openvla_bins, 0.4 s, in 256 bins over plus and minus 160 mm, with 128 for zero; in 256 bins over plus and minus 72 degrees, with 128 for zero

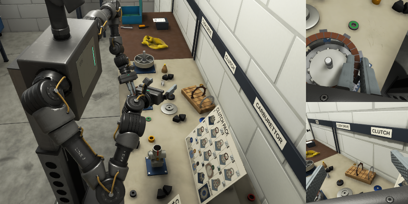R 39 -76 1110, 55 -48 68, 83 26 -49, 110. L -122 -60 1594, 35 93 -5, -86 30 -41, 11. Base. Camera 1105, 3 -76 -65

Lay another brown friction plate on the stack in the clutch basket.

128 128 128 128 128 128 255 126 136 134 128 129 128 15 128 128 128
